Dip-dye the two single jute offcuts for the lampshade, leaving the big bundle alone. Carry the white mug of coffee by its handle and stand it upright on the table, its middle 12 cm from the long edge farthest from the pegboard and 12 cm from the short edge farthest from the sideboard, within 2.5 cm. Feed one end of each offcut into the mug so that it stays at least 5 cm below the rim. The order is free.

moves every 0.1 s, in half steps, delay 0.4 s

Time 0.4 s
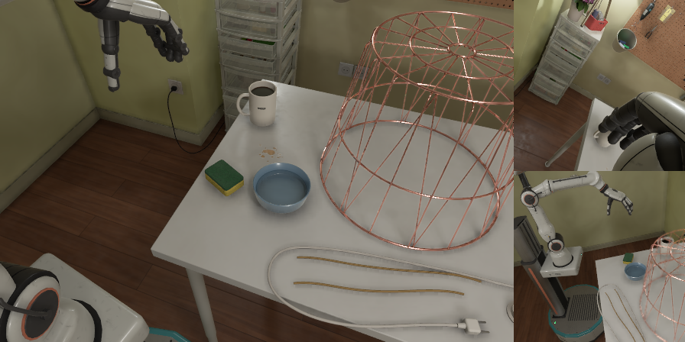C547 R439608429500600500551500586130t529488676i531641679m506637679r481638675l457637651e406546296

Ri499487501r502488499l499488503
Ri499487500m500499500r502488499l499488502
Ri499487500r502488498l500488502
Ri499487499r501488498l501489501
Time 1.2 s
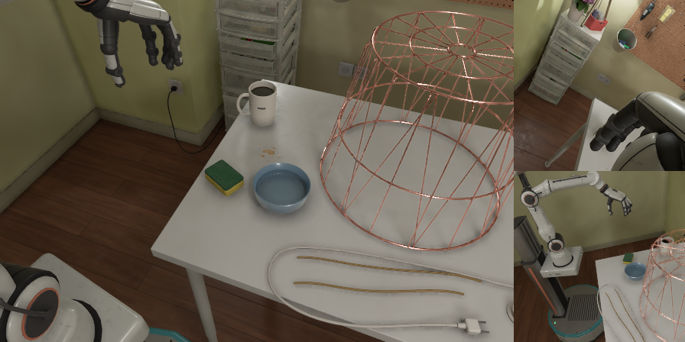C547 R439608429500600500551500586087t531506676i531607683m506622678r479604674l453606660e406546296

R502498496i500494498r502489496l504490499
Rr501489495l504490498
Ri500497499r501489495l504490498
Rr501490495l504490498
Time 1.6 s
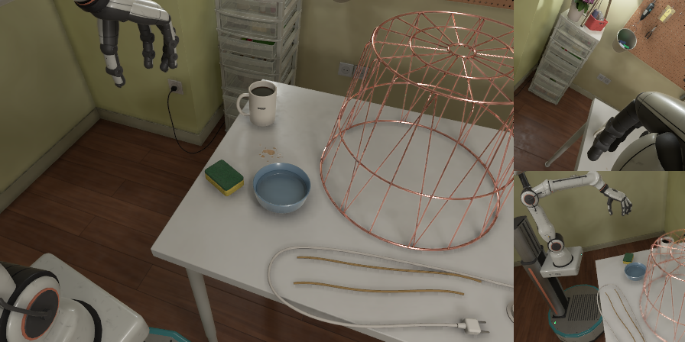C547 R439608429500600500551500586079t531506676i530590680m506622678r481589671l458592660e406546296

Rr502490494l504490497
R500500500r502490494l504490497
R502504502500498498500r501491494l504491496
R502508504500498496500r501491493l504492497
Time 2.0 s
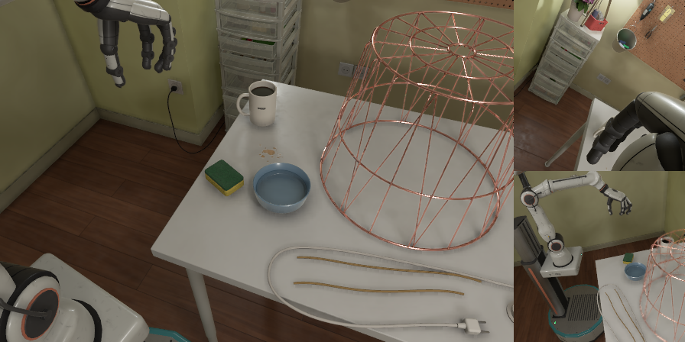C547 R439608428500600500551500586076t531506676i530585678m506622678r482574664l463578658e406546296

R504512506498496492500r501493494l503495497
R503518510497494488500r501495496l502496498
R505524514497492486500
R505532516497490482500l502498498
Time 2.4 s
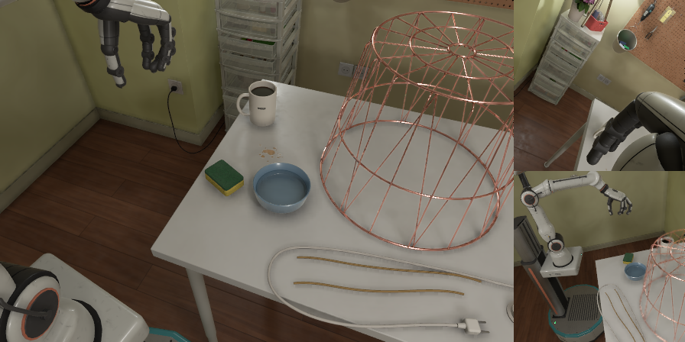C547 R439609429501600500551499586076t531506676i530584678m506622678r484561656l468565654e406546296

R507538520497486478500
R507544524495484476500l502499498
R509546526495484474500l503498498
R509550528495484472500l503497497
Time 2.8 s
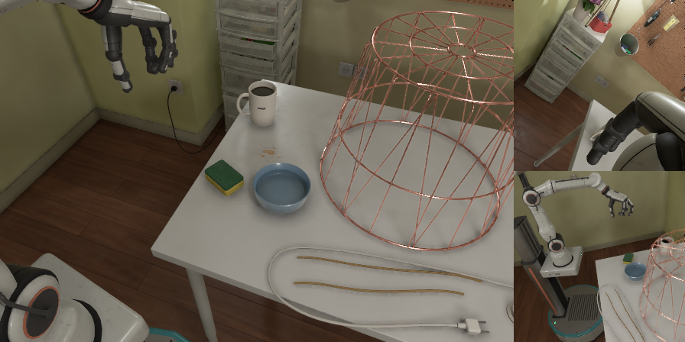C547 R440613432510599498546497589076t531506676i530584678m506622678r486555651l469560651e407546299

R509554528496482470500l503497497
R509554528496482470500l503497497
R511554529498482470500l503497497
R511552529498482470500l503497497
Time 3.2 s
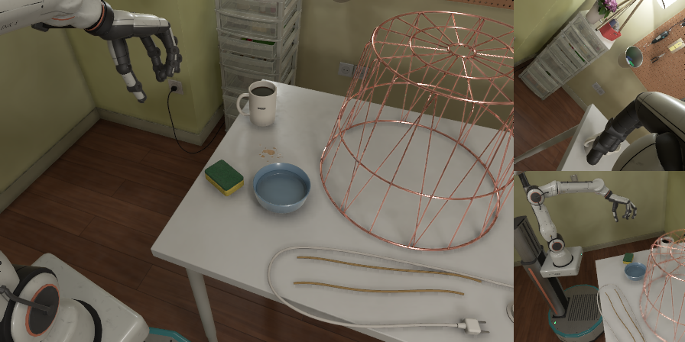C547 R443623437529596496535493593076t531506676i530584678m506622678r486554651l470558649e408546304

R511554529496482470500l503498497
R513554529496482470500t500499501l503498497
R516552531495482472500l503498497
R520548535495484474500t500499500l503498497
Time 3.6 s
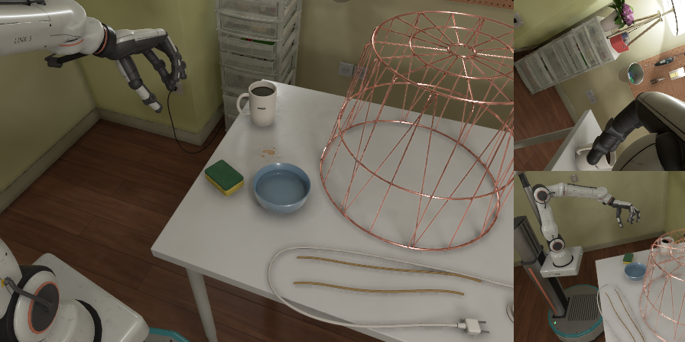C547 R446634444550586498520491597076t531506676i530584678m506622678r486554651l471554645e408546313

R526548539497486474500l503498497
R530546544497486476500l503498497
R534542546497486478500l502498497
R538538548499486478500l502499497
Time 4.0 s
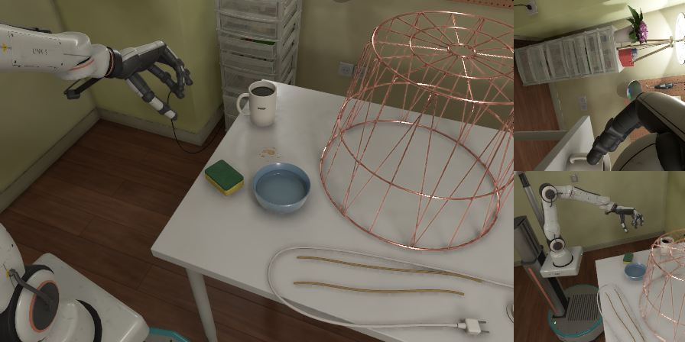C547 R450645451568573502505492600077t531505677i530584678m506622678r486554651l472551642e408548324

R540534550499488482500l501499497
R540528548499490484500l501499497
R536524542499492486500l501498497
R532520536501492488500l501498497
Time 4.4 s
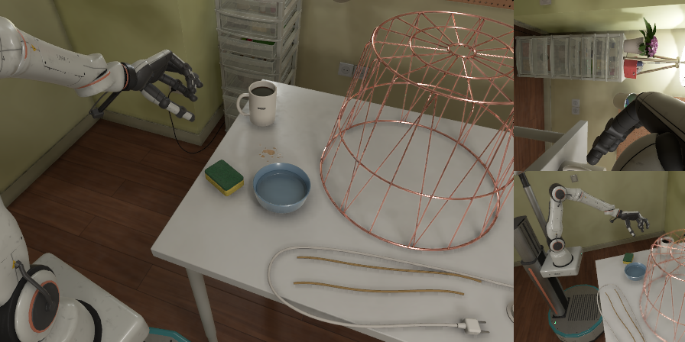C547 R457655462579561507495496600077t531505677i530584678m506622678r486555651l474548638e408552339

R527514527500494492500l501498497
R523510521500496494500l500499497
R517504515502496494500t500501500l500499497
R512502509l500499497
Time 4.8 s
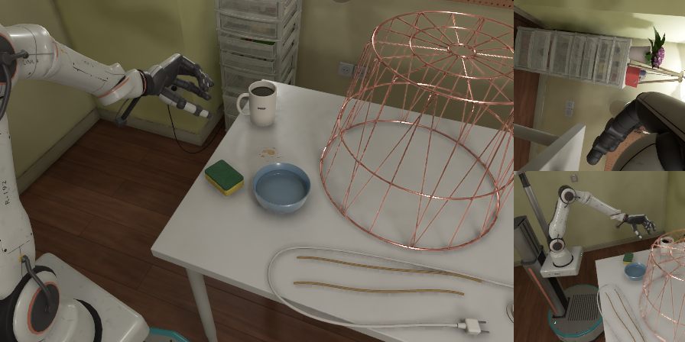C547 R464661472585551511488500599077t531505677i530584678m506622678r486555651l476546633e411558351

R506498502l501499497
Rl501499497
Rl501499497
R500498498l500499497
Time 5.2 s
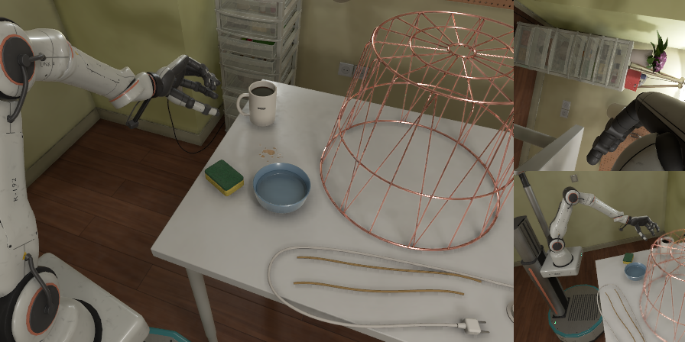C547 R468663477587547513485500599077t531505677i530584678m506622678r486555651l476545629e412562357

R502500498l500499497
R506506502l500500497
R514514505l500500497
R522524509l500500497
R527532513500498500500l500499497
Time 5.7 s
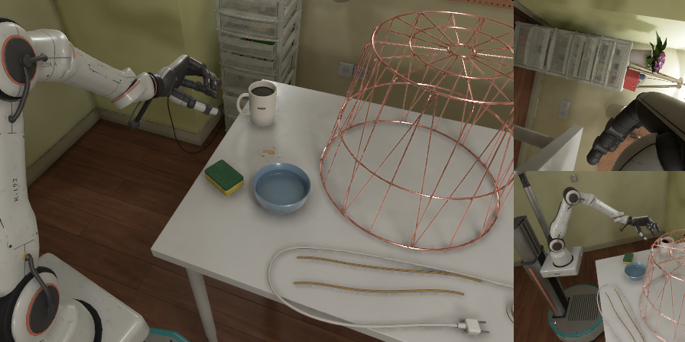C547 R469663478587547514485500599077t531505677i530584678m506622678r486555651l477543624e413563357

R531536516l500499497
R531536516l500499497
R531536516l500500497
R533534516l500500497
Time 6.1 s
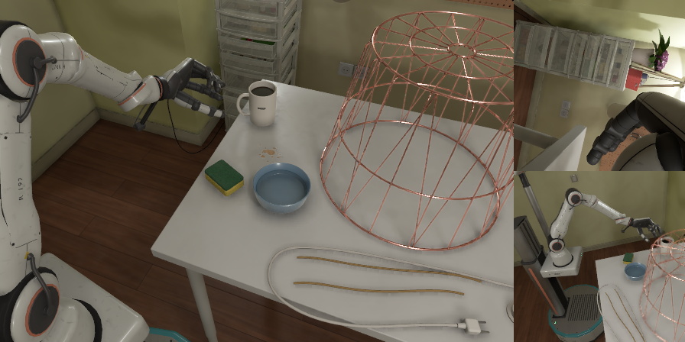C547 R472668480587547514485500599077t531505677i530584678m506622678r486555651l477542620e414565360

R535524512l500500497
R536514508l500500497
R538502504l500500497
R536500500l500500497
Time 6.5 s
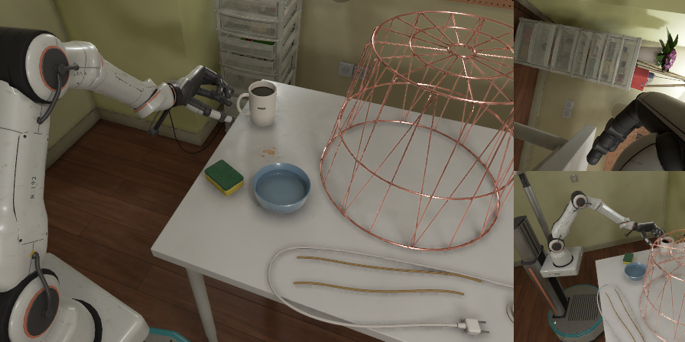C547 R479676484587547514484501599077t531505677i530584678m506622678r486555651l477542616e418571366

R528496491l500500497
R519498481l500500497
R511496475l500500497
R507496470l500500497
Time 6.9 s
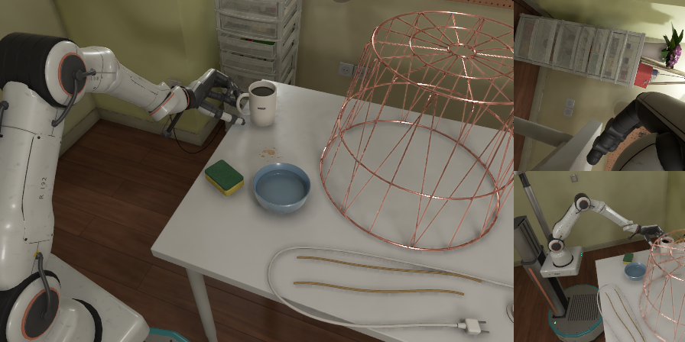C547 R487679486587547514484500599077t531505677i530584678m506622678r486555651l477541612e422575370

R506498470500500498500l500501497
R503496476500500494500l500501497
R501494484l500501497
R501498490500500496500l500500497
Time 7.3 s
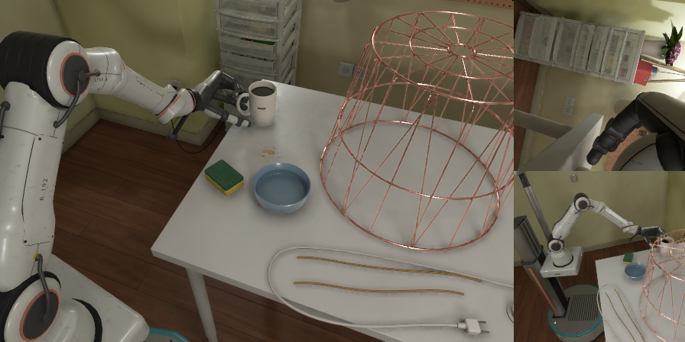C547 R491679482587547515484500599077t531505677i530584678m506622678r486555651l477542607e424574368

R500498494l500500497
Rl500501497
Rl499501497
Rl499501497
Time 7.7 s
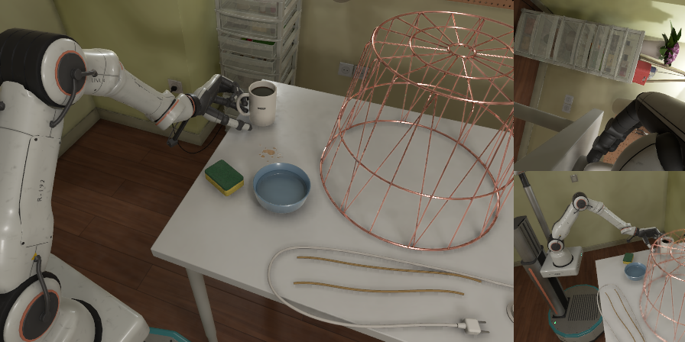C547 R491679478588545515483500599077t531505677i530584678m506622678r486555651l476543603e424572366

Rt500517500i500493499l499501497
Rt497522501l500501497
Rt496519502i500493499l500501497
Rt497516501i500492498l500501497
Rt500517500i499491498l499501497
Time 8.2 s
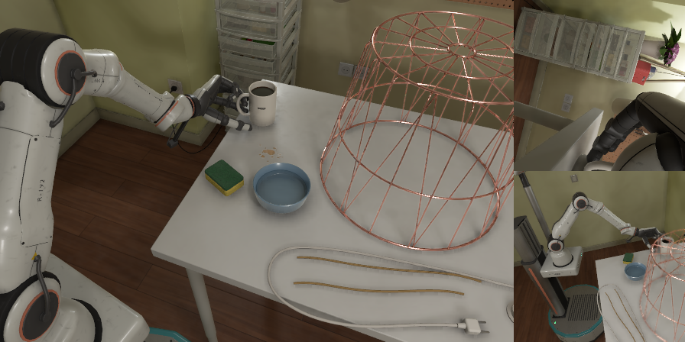C547 R491679478589544515483500599077t531505677i530584678m506622678r486555651l476543598e424572366

Rt502518499i499491497
Rt502517498i499494497l499501498
Rt502518497i500502500l500501498
Rt502522495i500505501l500502498
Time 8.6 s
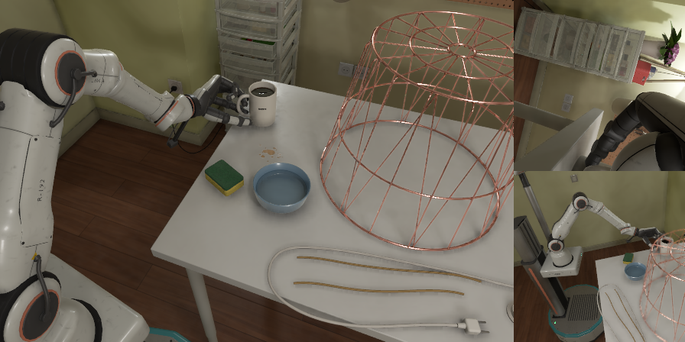C547 R491679478589544515483500599048t528530678i530576677m506622678r486555651l475545594e424572366

Rt502523494i501504500l500502498
Rt503522493l499501498
Rt503522493i500492497
Rt503522493i500491498
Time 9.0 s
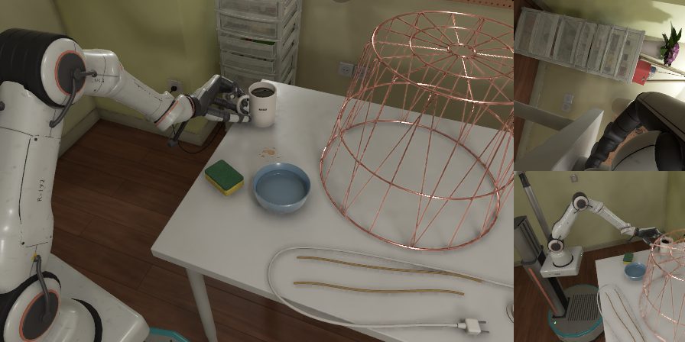C547 R491679478589544515483500599031t529546678i529573676m506622678r486555651l474546591e424572366

Rt503522492i500492498r500500499
hold
hold
hold
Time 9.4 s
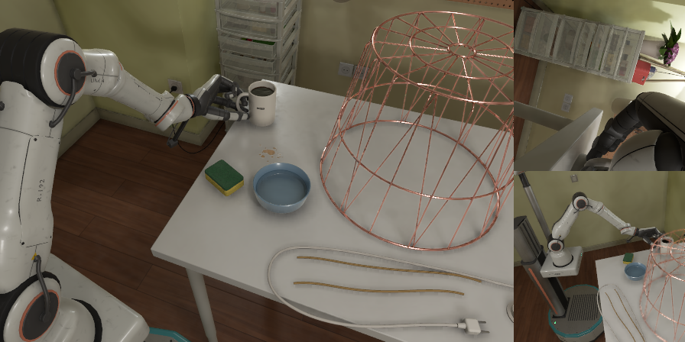C547 R491678478589544515483500599024t530558676i531584678m506622678r486555651l473548589e424572366

hold
hold
hold
hold
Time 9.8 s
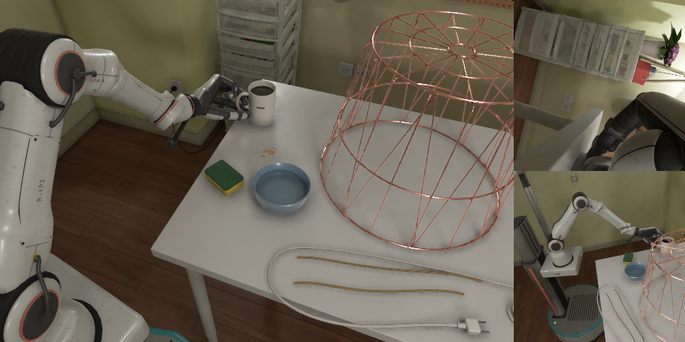C547 R491678478589544515483500599023t530560676i532586679m506622678r485556651l473548589e424572366

hold
hold
hold
R500500496
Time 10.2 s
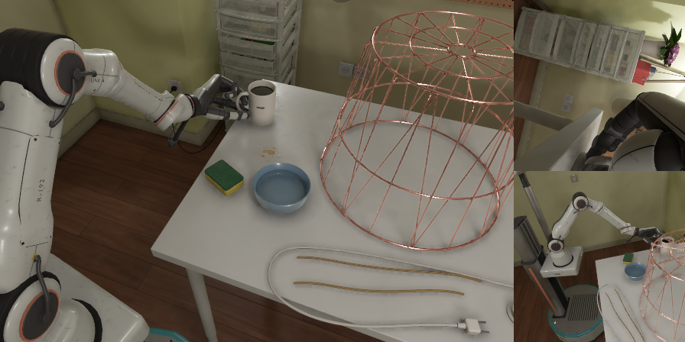C547 R491678478589544515483501599023t530560676i532586679m506622678r485556651l473548589e424572366

R500498496
R500496496
R502494498
R500488498
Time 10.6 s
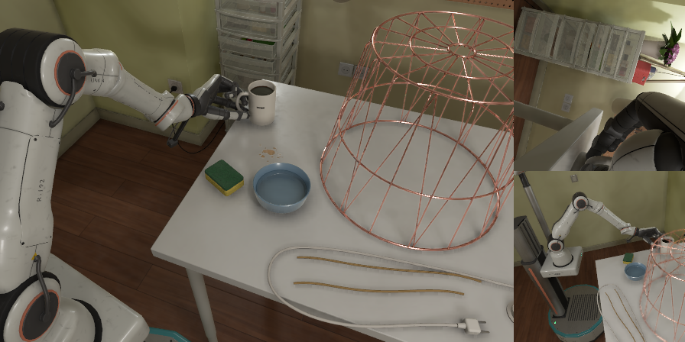C547 R491678478589544515483501599023t530560676i532586679m506622678r485556651l473548589e424572366

R500482496502502500500
R498474494t499499499r500497499
R498468492502502500500t498495500r500495498
R497462486502504500500t499493500r500494497
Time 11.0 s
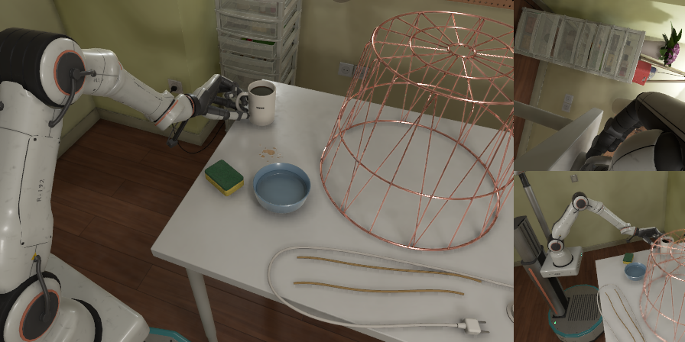C547 R491678478589544515483501599023t531561676i532586679m506622678r485556651l473548589e424571366

R495456480502506498500t501499499r501494494
R490450469500508496500t502508497r501496495
R486452461500510496500t502517495i499494498r500498496
R484458451500514498500
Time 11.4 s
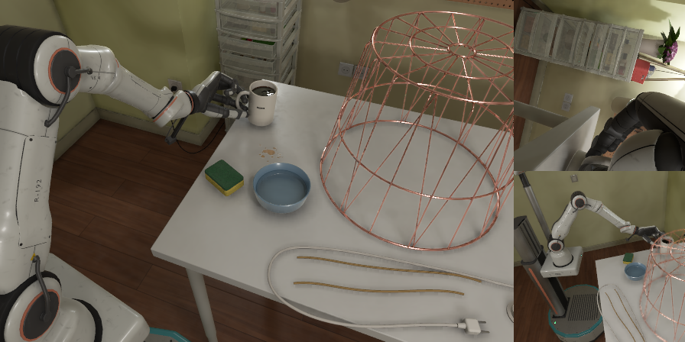C547 R491675477588545514484500599025t533557676i532584679m506622678r485556653l473548589e423569363

R485466443500516498500
R481472433500518496500t501511496i499491497r500500498
R480478427500520496500i499490497
R478484421498522498500t500510497r500500497
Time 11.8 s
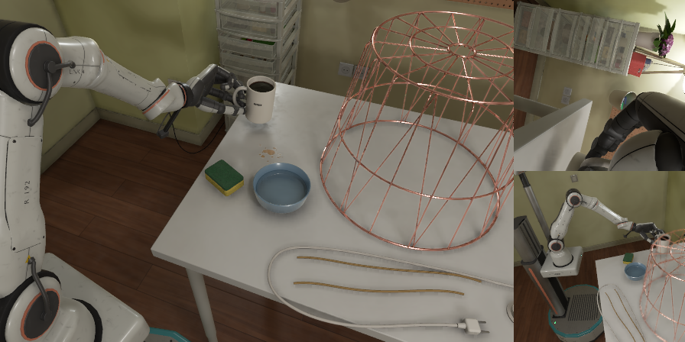C547 R489666471589545510489500599025t534556675i531582678m506622678r486554652l473548589e420563357

R478488419498524498500t500509497r500498496
R478492415498524496500r501495495
R478496415498524496500r501492493
R478496413498526498500
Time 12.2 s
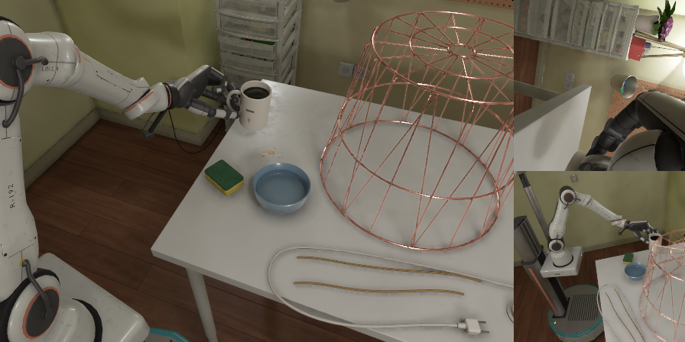C547 R485661457589545499501499600023t535559675i531584679m506622678r485557653l473548589e416558349

R478496413498526498500
R478496413498524496500
R478498413498524496500
R478498415496526498500
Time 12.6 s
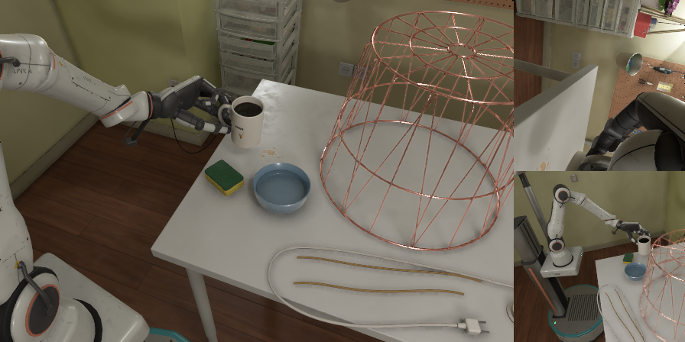C547 R480660439588545485517499598023t535559675i531584679m506622678r485556651l473548589e412554342

R480498415496526498500
R480502419498522498500
R482506423498520496500
R484510427496520496500
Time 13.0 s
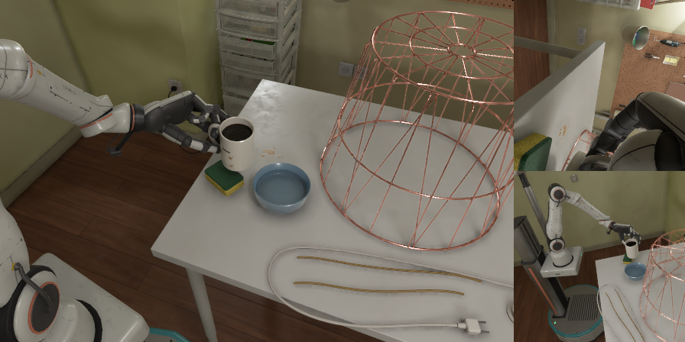C547 R475660419584545470534499594023t535559675i531584679m506622678r486554650l473548589e409551336

R485514435496516498500
R489522445496512498500
R490526453498510498500
R494528464498508498500
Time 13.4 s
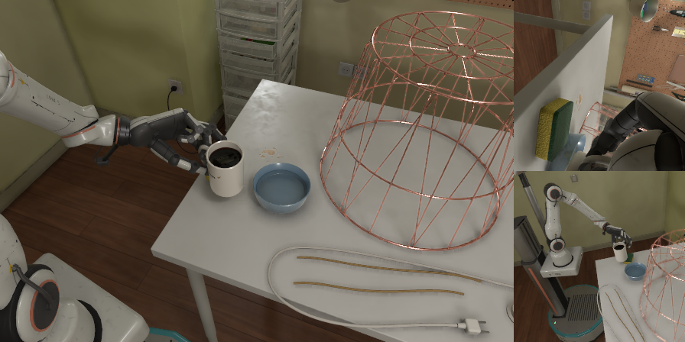C547 R471661402578545457548499588023t535559675i531584679m506622678r486554650l473548589e407549331

R493526474498506498500
R495522482
R497516488
R498510492
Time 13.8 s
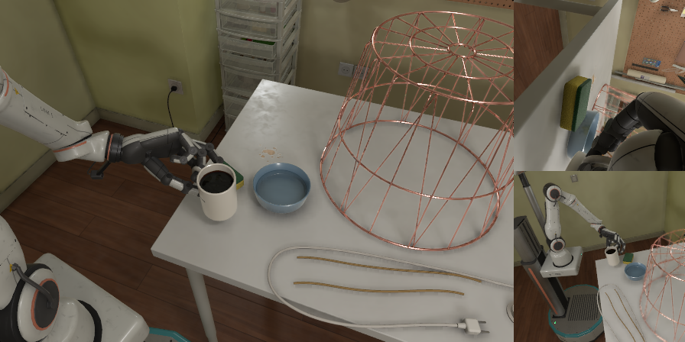C547 R468666389574545450556500583023t535559675i531584679m506622678r486554650l473548589e406549331

R500506494
R500500496496500498500
R500498498
hold
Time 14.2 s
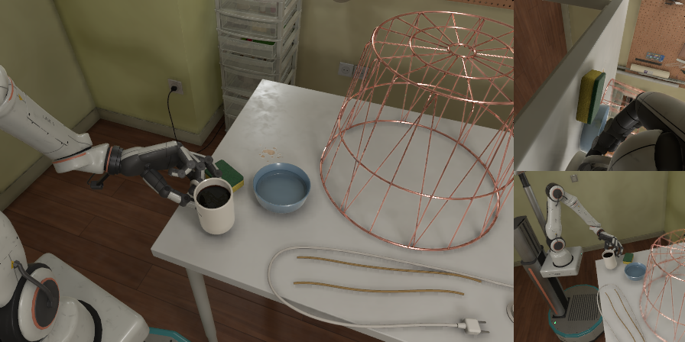C547 R467671385573545448558500581023t535559675i531584679m506622678r486554650l473548589e406551335

hold
hold
hold
hold
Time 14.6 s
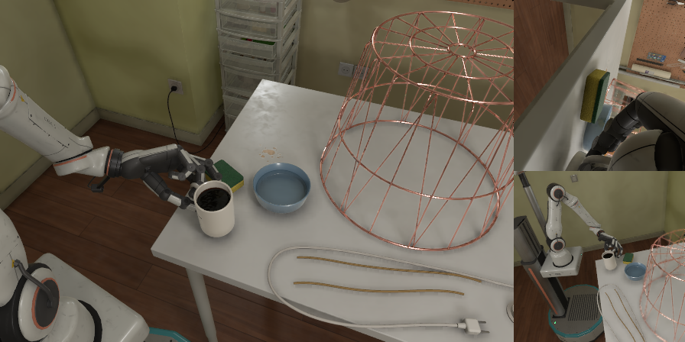C547 R467673384573544448558500581023t535559675i531584679m506622678r486554650l473548589e406551336

R500496498498500496500
R502498498496500496500
R502502498494500498500
R504504498494500498500
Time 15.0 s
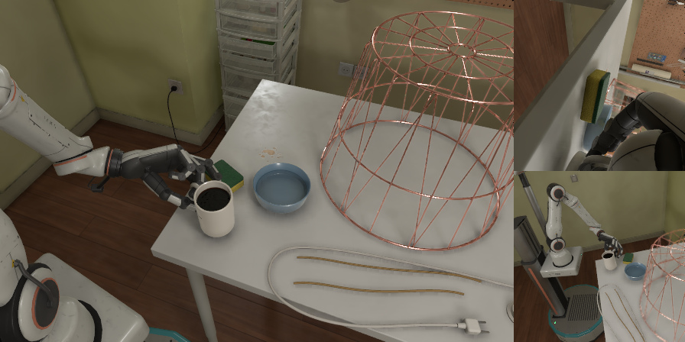C547 R467673385573544448558500581023t535559675i531584679m506622678r486554650l473548589e406551336

R504506498494500498500
R504508498494500498500
R504508498494500498500
R502506496494500498500
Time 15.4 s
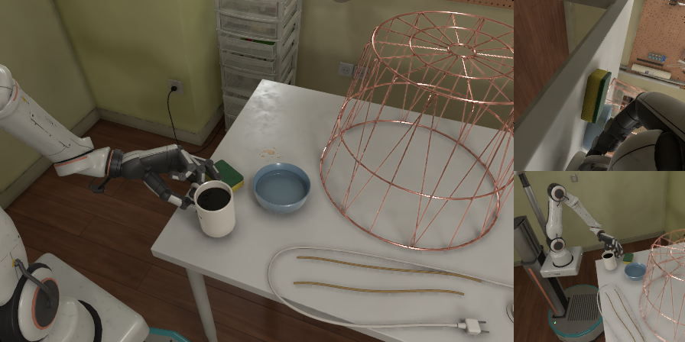C547 R467673384573543447558501581023t535559675i531584679m506622678r486554650l473548589e406552338

R500506496
R500506498
R500504500
R500502498
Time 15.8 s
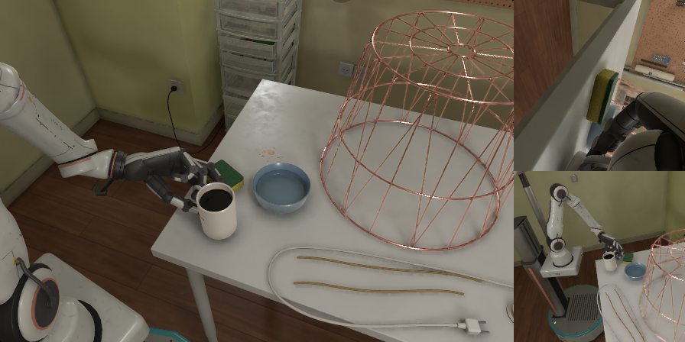C547 R468675384573541445559504581023t535559675i531584679m506622678r486554650l473548589e406553341

hold
R500498498
R500498498
hold
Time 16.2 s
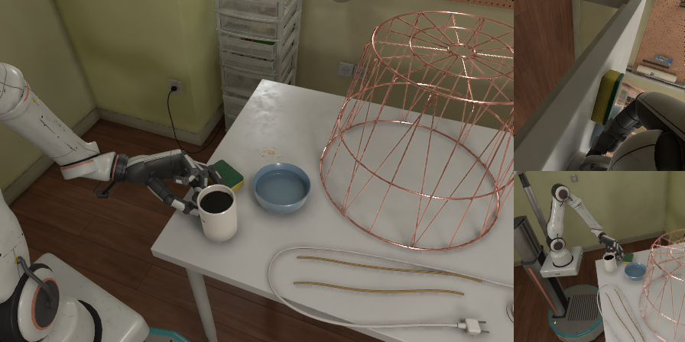C547 R468677384573540445559505581023t535559675i531584679m506622678r486554650l473548589e406554343

hold
Rt500489502i500505500r500501501
R500498498t505487501r500502501
Rt510477503i500506500r500502501
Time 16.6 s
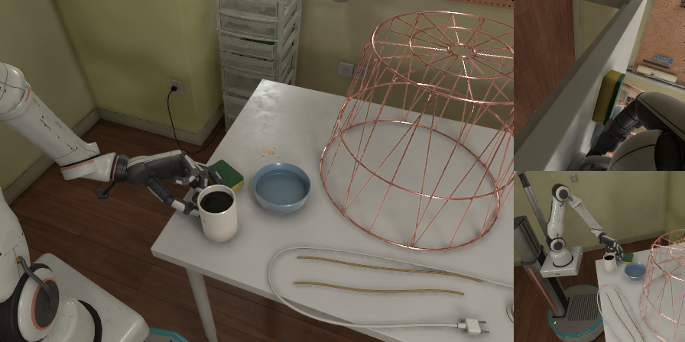C547 R468678384573540445558505581023t534559675i531584679m506622678r486554650l473548589e406554344

R500500498502500502500t509476502
R500500498502500502500t501476502i500500501
Rt495477501i500498501r500499499
Rt493478499i500498500r501498498
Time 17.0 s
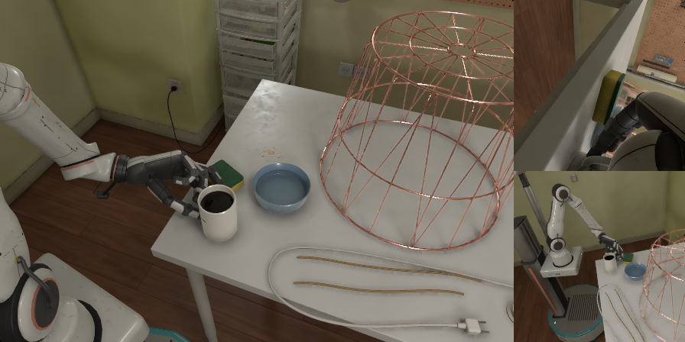C547 R468678384573540445559505581032t536551676i531587679m506622678r486555651l473548589e406554344

Rt495480498r501497498
Rt497484497r501497498
Rt499491498r500498499
Rt499497499r499501501
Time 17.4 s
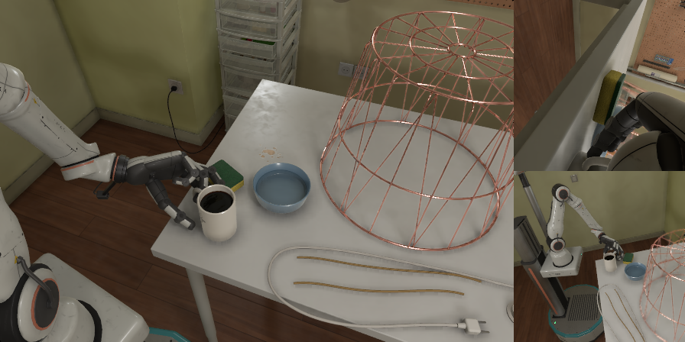C547 R468678384573540445558505581064t541521679i531589680m506622678r486556651l473548589e406554343

Rt500501500r499503503
Rt500501500r499505504
R502498500502500500500r499505503
R506498502506502502500
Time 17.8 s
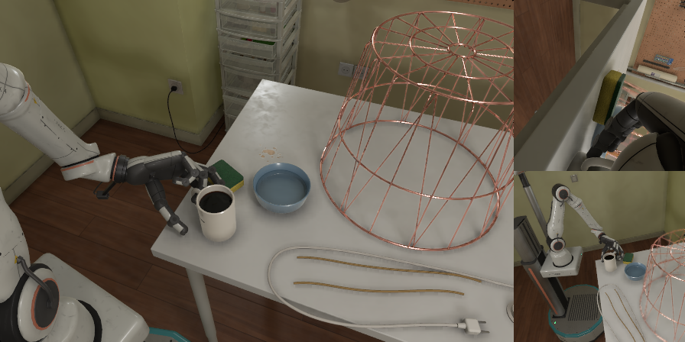C547 R468678384573540445558505581085t536499676i531588679m506622678r487552649l473548589e406554343

R510498508512504503500t499500500r500499498
R513498513516504501500r501496496
R515498519514502499500t499500500
R517498521512500497500t498500501i499501500r500498499
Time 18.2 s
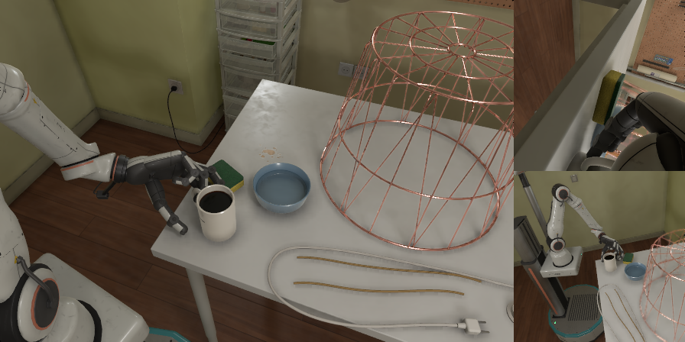C547 R468678384573540445558505581084t536500676i531588679m506622678r485557653l473548589e406554343

R517498523510498495500t497500501i499501499r500500501
R517496523510498493500i499502499
R507490522508500494500t499501500i500501499
R493484522504500496500
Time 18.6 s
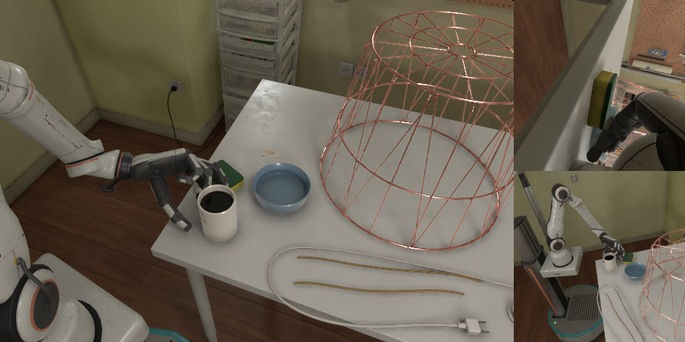C547 R470678387571546447561497579084t535500676i531588679m506622678r486554650l473548589e407554343

R481478523
R473472523t499500500
R467464524500500502500
R463458524498500504500
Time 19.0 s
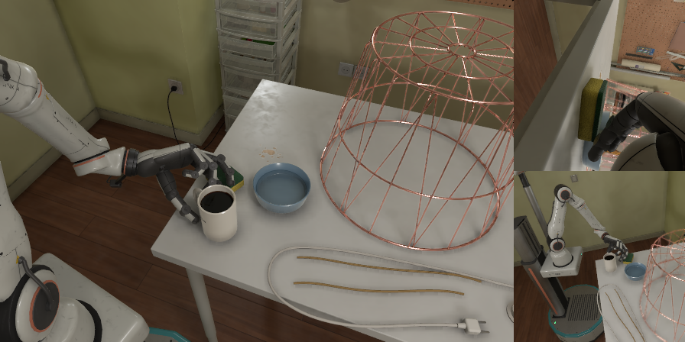C547 R473677393573547451560489579085t532500677i530590678m506622678r486554650l473548589e408556346

R469462520496500502500
R479474513496500502500
R490486507
hold
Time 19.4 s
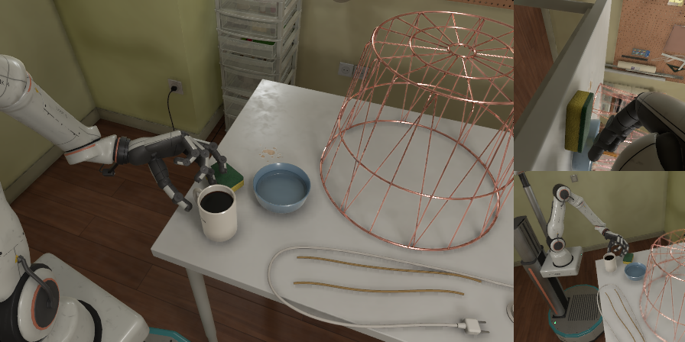C547 R468671398574547451560489579084t532501677i530589678m506622678r486554650l473548589e405555344

R500498498
hold
hold
Rt499499500i499506502m500496499
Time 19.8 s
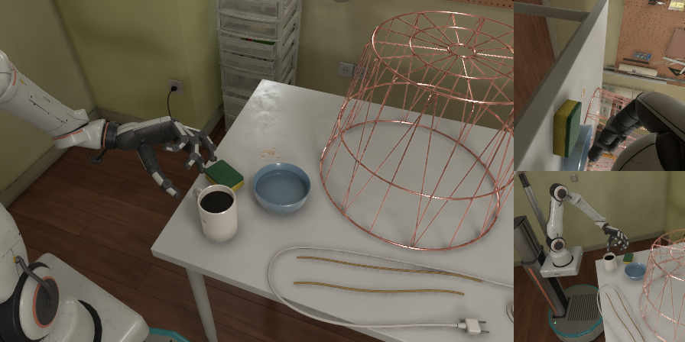C547 R462665402573547450560491580084t532501677i530589678m506622678r486554650l473548589e404553341

Rt497494500i498524504m500472488r500497494
Rt493489500i495538503m501449463r501493474l499502499
Rt492488499i493547496m503451443r501498456l499504499
Rt493490498i494533494m505473446r500506456l498504500
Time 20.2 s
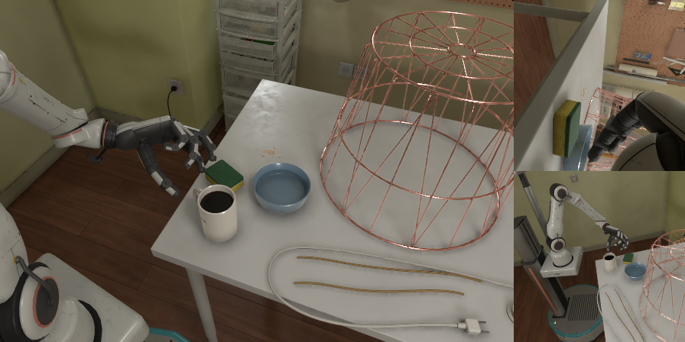C547 R462665402573547450560492580084t532501677i530589678m506622678r486554650l473548589e404553341

Rm502492474l498504499
Rm500497490l499503498
Rm500500495r499502497l499503497
Rt500503501i500497501
